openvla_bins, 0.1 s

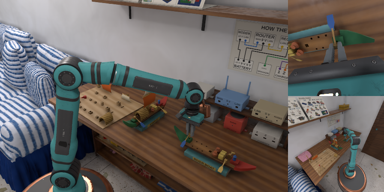R 232 186 1158, 3 89 46, -76 -28 59, 11. Base. Camera 1609, -1 -88 -48

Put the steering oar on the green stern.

127 128 128 128 128 128 0 128 128 128
